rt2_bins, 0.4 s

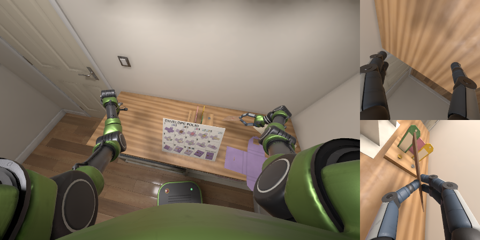R 567 -494 1015, 49 76 -42, 67 -2 75, 0, tips 0 -7 145, 12 7 146, -12 8 146. L 688 441 999, 45 16 -88, -89 4 -45, 126, tips 0 75 145, 12 -74 147, -12 -74 147. Base. Camera 105 -5 1776, 53 -3 -85, -6 -100 0

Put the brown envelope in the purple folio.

0 54 92 104 107 101 157 255 128 128 128 128 128 128 128 127 127 128 128 128 128 128 128 0 128 128 128 128 128 128 128 128 128 128 128 128
